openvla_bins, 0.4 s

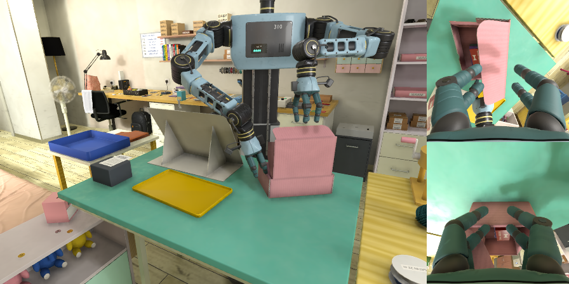R 166 101 964, 36 88 33, -9 -32 94, 30, tips 19 -23 131, 19 23 131, -19 23 131, -19 -23 131. L 311 -80 877, 5 99 14, 8 13 -99, 52, tips 19 34 131, 19 -34 131, -19 -33 131, -19 34 131. Base. Camera 493, -3 -95 -32

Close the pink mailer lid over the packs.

128 128 128 128 128 128 67 128 128 128 128 128 128 128 128 127 128 128 128 128 130 124 133 127 129 119 128 128 128 128 128 128 128 128 128 128 128 128 128 128 128
